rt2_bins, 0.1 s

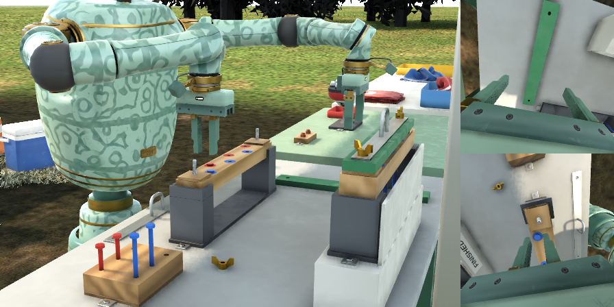R 480 -172 192, -1 1 -100, -98 -20 0, 24. L 600 291 190, 0 -1 -100, 21 -98 1, 110. Base. Camera 1234 -1134 486, -57 79 -24, 81 58 0

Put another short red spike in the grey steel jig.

0 129 113 132 129 128 128 192 128 128 128 128 128 128 0 128 128 128
